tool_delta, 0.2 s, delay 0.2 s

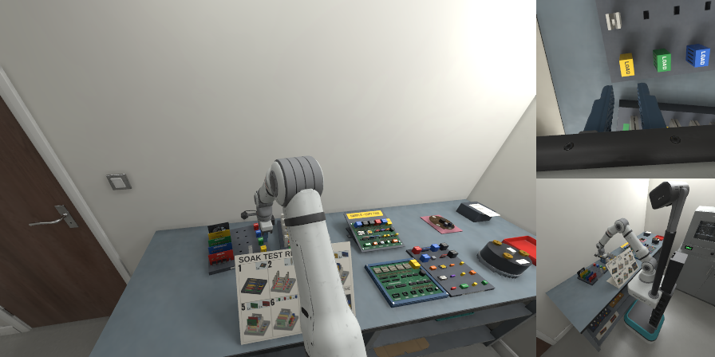R -17 655 601, 0 100 1, -24 -1 97, 26. Base. Camera 791, 0 49 87, 100 0 0

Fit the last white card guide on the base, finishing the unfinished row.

R567493515500500495500 B500500500
